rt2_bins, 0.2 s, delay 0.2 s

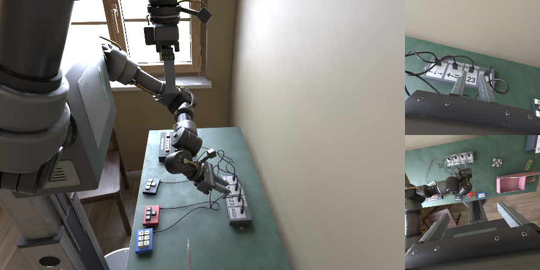R 316 -32 1372, 0 0 -100, 0 -100 0, 110. L 486 1 927, 78 -6 -62, -8 -100 0, 28. Camera 305 -590 1597, 13 80 -58, 99 -16 0

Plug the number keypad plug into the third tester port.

0 128 128 128 128 128 128 0 117 129 151 128 128 128 191
